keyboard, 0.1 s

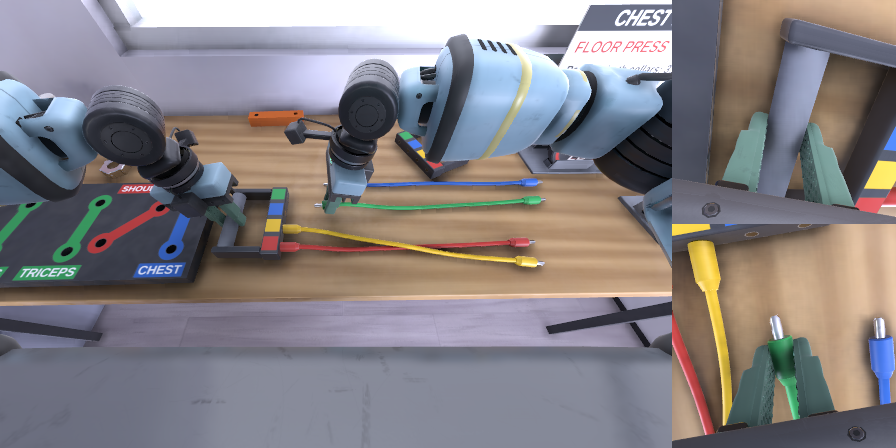R -12 350 274, -26 97 0, -8 -2 100, 16. L -205 365 244, 20 98 1, 98 -20 1, 26. Base. Head 0 57. Camera 391, 0 84 54, 100 0 0

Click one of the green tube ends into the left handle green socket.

R> a14 f3 w9 e1 x16 L> x26
